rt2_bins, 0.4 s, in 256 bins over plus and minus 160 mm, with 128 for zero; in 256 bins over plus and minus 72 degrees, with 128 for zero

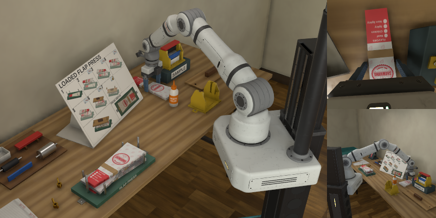R 329 -619 816, -1 0 -100, -73 -68 0, 84. Base. Camera 587 1209 1943, -14 -81 -57, -99 17 0

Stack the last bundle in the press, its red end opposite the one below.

0 128 128 127 128 128 128 79 128 128 128
